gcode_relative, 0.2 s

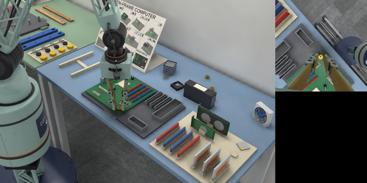R 504 -33 837, 1 0 -100, -100 7 -1, 26. Base. Camera 595 -1118 1744, -1 79 -61, 100 1 1

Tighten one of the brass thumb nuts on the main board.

G91 G1 X2.2 Y-11.2 Z-0.3 A0.0 B0.0 C0.0 S25.6
